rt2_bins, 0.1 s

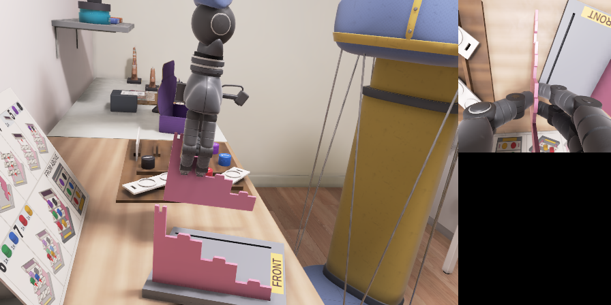R 777 -76 930, 8 -2 -100, 60 80 3, 0, tips 0 -12 175, 15 10 177, -15 10 177. Base. Camera 1211 424 1198, -69 -64 -34, -71 70 10

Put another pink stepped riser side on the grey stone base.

0 134 140 125 129 127 114 255 128 128 128 128 128 128 128 128 128 128 128 128
